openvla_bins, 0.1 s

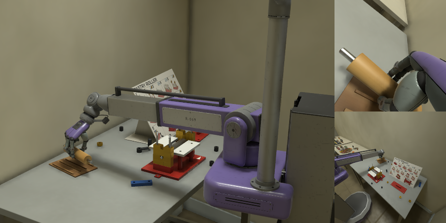R -377 173 2163, -5 93 36, -74 21 -63, 34, tips 16 21 122, 23 70 123, 6 70 123, -8 29 69, -16 30 60. Base. Camera 1800, 1 -95 -32

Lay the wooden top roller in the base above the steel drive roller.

128 126 109 128 137 131 52 128 128 128 128 128 128 128 128 128 128 128 127 128 128 128 128 128 128
